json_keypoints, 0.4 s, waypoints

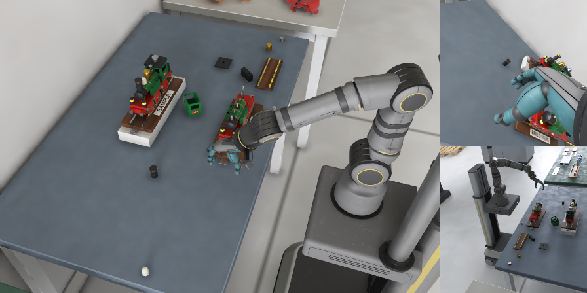R 424 114 146, 0 1 -100, 98 -21 0, 64, tips 13 1 105, 20 78 106, 6 78 105. Base. Camera 183 844 1061, 22 -64 -74, -95 -32 -1
{"arm": {"points": [424.0, 113.2, 266.3, 382.6, 122.6, 146.4, 464.9, 105.2, 146.2], "thumb": [12.7, 1.1, 104.6], "index": [19.6, 77.8, 105.6], "middle": [5.6, 77.8, 105.5]}, "base": [0.0, 0.0, 0.000]}

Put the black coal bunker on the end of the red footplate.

{"arm": {"points": [451.7, -56.2, 277.3, 412.3, -41.1, 157.2, 491.7, -71.4, 157.4], "thumb": [12.7, 1.0, 104.9], "index": [19.7, 77.7, 105.7], "middle": [5.5, 78.5, 104.9]}, "base": [0.0, 0.1, 0.000]}
